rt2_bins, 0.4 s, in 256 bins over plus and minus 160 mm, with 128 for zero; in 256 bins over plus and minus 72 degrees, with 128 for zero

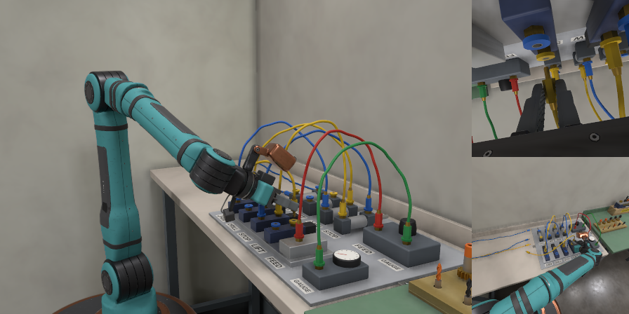R 557 -298 107, 81 34 -48, -40 92 -1, 15. Camera 443 -1340 453, -2 98 -21, 100 1 -2

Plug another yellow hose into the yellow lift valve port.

0 128 129 128 128 128 128 255
